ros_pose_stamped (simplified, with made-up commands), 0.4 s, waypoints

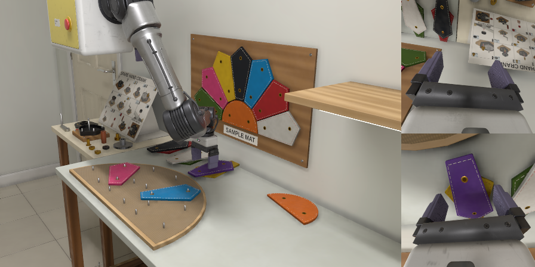R 332 -199 53, 0 0 -100, 1 100 0, 94. L 346 254 378, 0 0 -100, 0 100 0, 94. Base. Camera -551 -1387 639, 56 77 -31, 81 -59 0
right_pose: {position: {x: 0.3318, y: -0.1991, z: 0.0525}, orientation: {x: -0.007, y: -1.000, z: 0.000, w: 0.001}}
right_gripper: {position: 0.0940}
left_pose: {position: {x: 0.3464, y: 0.2542, z: 0.3776}, orientation: {x: 0.000, y: 1.000, z: 0.000, w: 0.000}}
left_gripper: {position: 0.0940}
base: {forward: 0.0000, left: 0.0000, turn_left: 0.000}

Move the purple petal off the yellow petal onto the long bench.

right_pose: {position: {x: 0.3366, y: -0.2008, z: 0.0499}, orientation: {x: 0.014, y: -1.000, z: 0.000, w: 0.001}}
left_pose: {position: {x: 0.3464, y: 0.2545, z: 0.3777}, orientation: {x: 0.000, y: 1.000, z: 0.000, w: 0.000}}
base: {forward: 0.0000, left: 0.0001, turn_left: 0.000}
